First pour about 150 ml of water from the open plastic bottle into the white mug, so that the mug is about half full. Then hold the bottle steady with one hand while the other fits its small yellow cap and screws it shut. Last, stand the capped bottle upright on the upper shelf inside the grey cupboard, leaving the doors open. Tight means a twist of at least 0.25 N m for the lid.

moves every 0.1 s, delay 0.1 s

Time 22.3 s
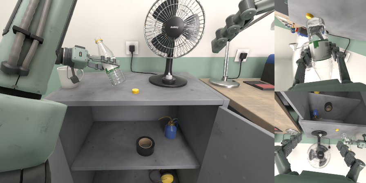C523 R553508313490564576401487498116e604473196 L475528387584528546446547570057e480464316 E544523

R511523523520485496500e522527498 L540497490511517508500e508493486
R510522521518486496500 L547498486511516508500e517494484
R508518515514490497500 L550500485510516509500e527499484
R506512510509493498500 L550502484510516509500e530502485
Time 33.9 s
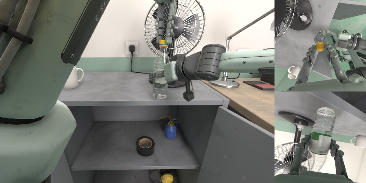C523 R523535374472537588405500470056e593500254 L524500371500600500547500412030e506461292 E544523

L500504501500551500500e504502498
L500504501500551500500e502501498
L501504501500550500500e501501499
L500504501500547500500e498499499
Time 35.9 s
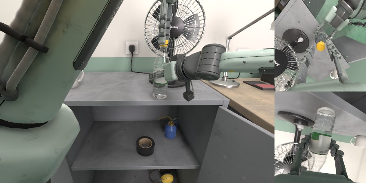C523 R523535373472538588405500470056e593500254 L524500371500600500476500403043e511464291 E544523

L500500500500451500500e509507502
L500500500500451500500
L500500500500451500500e504504501
L500500501500452500500e502501501
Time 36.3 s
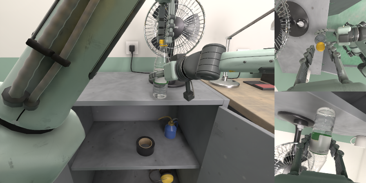C523 R523535373472537588405500470056e593500254 L524499371500600500540500408043e514467292 E544523

L499500500500451500500e500500500
L500500500500451500500e500500500
L500500500500451500500e500500500
L499500500500451500500e501501500
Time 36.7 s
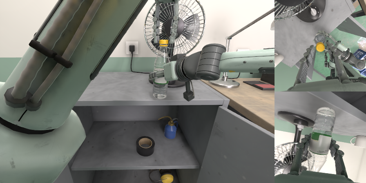C523 R523535373472538588405500470056e593500254 L524500371500600500595500467043e515467292 E544523

L499500500500451500500e500500500
L500500500500451500500e500500500
L500500500500455500477e501501500
L500500500500472500500
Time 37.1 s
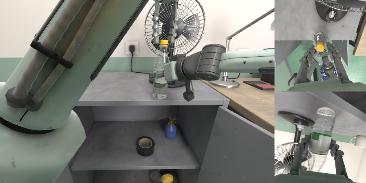C523 R523535373472537588405500470056e593500254 L524500372500600500595500531043e515467292 E544523

hold
L500500500500499500500
hold
hold
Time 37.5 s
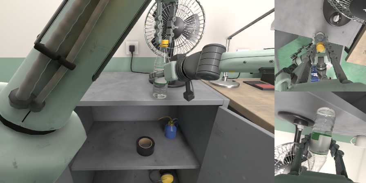C523 R523535373472538588405500470056e593500254 L524499372500600500589500546030e515468292 E544523

L501501500500502500500
L501501500500513500500
L501501500500525500500e493494498
L500501500500537500500
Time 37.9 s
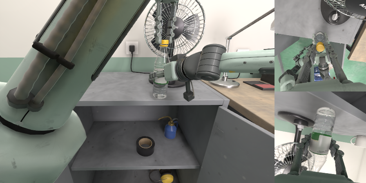C523 R523535373472537588405499470056e594500254 L524500372500600500596500528030e514467292 E544523

L500501500500546500500
L500501500500549500500
L500501500500550500500e487492500
L500501500500550500500
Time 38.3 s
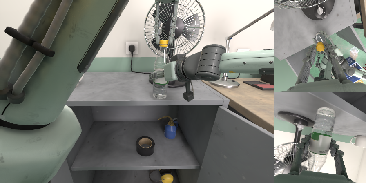C523 R523535373472537589405500470056e594500254 L524500371500600500591500458030e509463291 E544523

L499501501500550500500
L500501501500549500500e495497500
L500501501501549500500e501499499
L500501500501550501500
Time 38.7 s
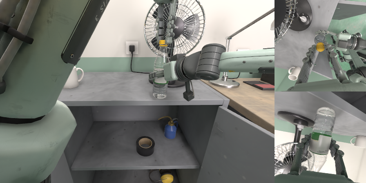C523 R523535374472538588405500470056e593500254 L524500371501600499546499411030e506462292 E544523

L500501500501550501500e502501498
L499501501501550500500e502501498
L500501501501549500500e502501498
L499501501501546500500e502500498
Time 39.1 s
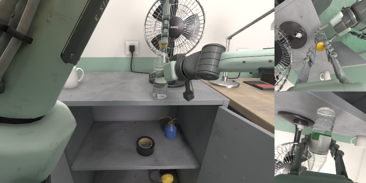C523 R523535374472538588405500470056e593500254 L524500371500600499472499404030e506461292 E544523

L500501501502541500500e502500497
L500501501502533500500
L500501501501525500500e501500498
L500501502501515499500
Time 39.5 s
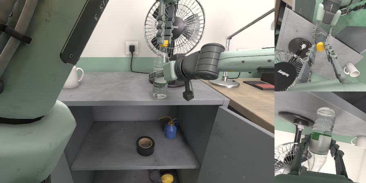C523 R523535374473538589404500471056e593500254 L524500371500600499426499433030e506461291 E544523

hold
hold
L500501501501514500500
L500501501501524500500
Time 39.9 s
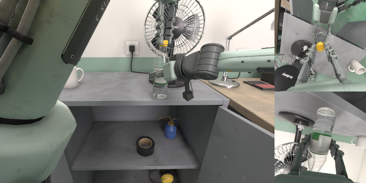C523 R523535374473538589404500471056e593500254 L524500371500600500420499441030e506461291 E544523

L500501501500518500500
L501501500500508500500
hold
L500501500
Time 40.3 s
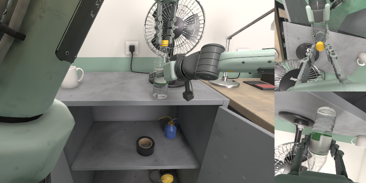C523 R523535374473537589404500471055e593500254 L524500371500600500409500458030e505461291 E544523

L500501500500501500515
hold
hold
hold
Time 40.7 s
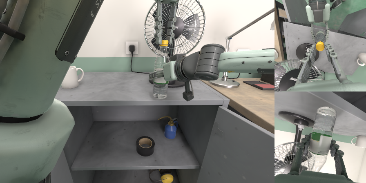C523 R523535374473537589404500471055e593500254 L524500371500600500409500458030e505461291 E544523

hold
hold
hold
hold
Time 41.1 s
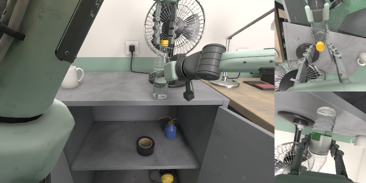C523 R523535373472537588405500470055e594500254 L524500371500600500409500459045e505461291 E544523

L500498500
L500489500
L497479501
L484477504
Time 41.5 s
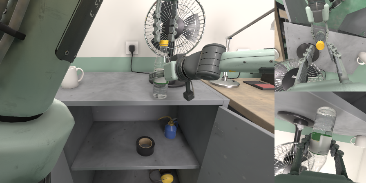C523 R523535373472537588405500470055e593500254 L524495371499600500409500459045e504460293 E544523

R500499499 L470480508e490498510
R501492495 L459488510e488497507
R503485487 L454496510e484495505
R508486472 L451498511
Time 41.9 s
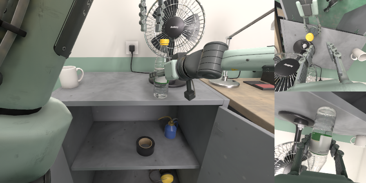C523 R523533372472538588405500470055e594499253 L510490375500600500409500459045e500459296 E544523

R512493457 L451498511500500500500
R514498450 L455499510
R513502450 L458499510
R511516459 L467499508
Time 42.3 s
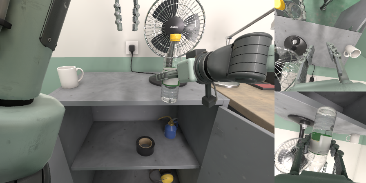C523 R529531351472537589405500470055e607497237 L487489380500600500409500459045e488457300 E544523

R510532472 L478500505
R508545487 L490500503
R505552496e511542507
R503555500e508546509
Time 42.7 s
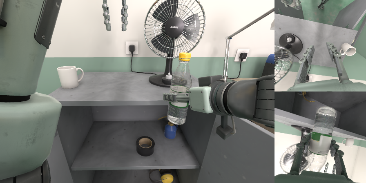C523 R533546343472537588405500470055e614507234 L481489381500600500409500459045e485457301 E544523

R504554500500501500500e506548507
R505554500e504550504
R504553500e503559498
R504549501e501569493
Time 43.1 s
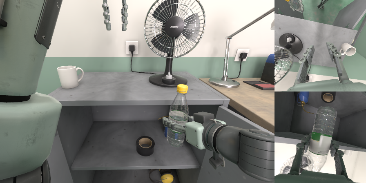C523 R534569343473537589404500471055e617528237 L481489381500600500409500459045e486457301 E544523

R503545500e495583485
R504546501e486593477
R505547502e475592472
R506549504e469578473
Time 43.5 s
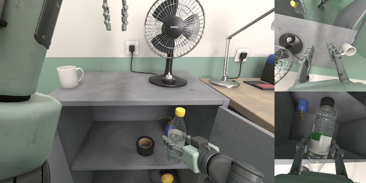C523 R536591344473538589404500471055e614564231 L481489381500600500409500459045e486457301 E544523

R507550510500501500500e469558480
R509548518e473537492
R511544526
R512539531
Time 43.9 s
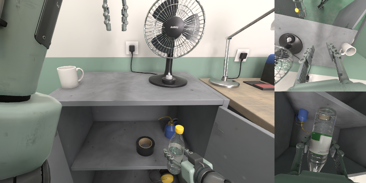C523 R540613350473538589404500471055e602590223 L481489381500600500409500459045e486457301 E544523

R512535534500501500500
R512527532
R509518525
R505510515
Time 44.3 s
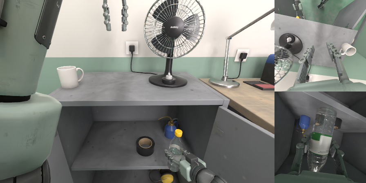C523 R545628364474537589404500472055e595592231 L481489381500600500409500459045e486457301 E544523

R502503507
R500498502
hold
hold
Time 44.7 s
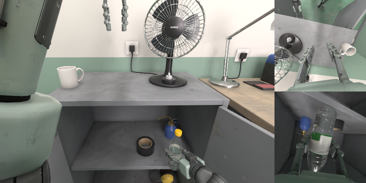C523 R546629367474537589404500472055e594590235 L481489381500600500409500459045e486457301 E544523

hold
R501501510
R502505520
R503507530
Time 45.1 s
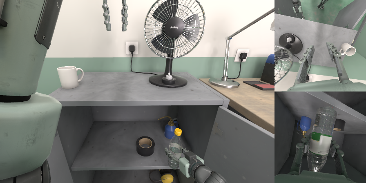C523 R546630370474537589404500472055e593590236 L481489381500600500409500459045e486457301 E544523

R504509535
R504509533
R504509525
R503510514
